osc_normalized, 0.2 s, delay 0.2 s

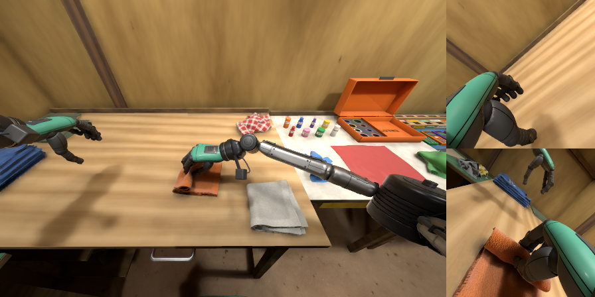R 490 105 863, 3 47 -88, 5 88 47, 3, tips 16 43 121, 19 62 126, 3 61 126, -13 55 122, -28 56 109. L 486 391 979, 24 -2 -97, -97 10 -24, 65, tips 15 -7 124, 21 -87 125, 4 -87 125, -13 -88 122, -28 -89 109. Base. Head 0 32. Camera 165 0 1261, 75 0 -66, 0 -100 0

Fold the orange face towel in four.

[0.002, -0.014, 0.000, -0.153, 0.011, 0.001, 0.76, -0.012, -0.148, 0.052, 0.004, 0.094, 0.025, -0.001, 0.054, 0.019, 0.003, 0.027, -0.003, 0.000, 0.029, 0.000, 0.000, 0.000, 0.000, 0.000, 0.000, 0.000, -0.36, 0.000, 0.000, 0.000, 0.000, 0.000, 0.000, 0.000, 0.000, 0.000, 0.000, 0.000, 0.000, 0.000, 0.000, 0.000, 0.000, 0.000, 0.000, 0.000, 0.000]
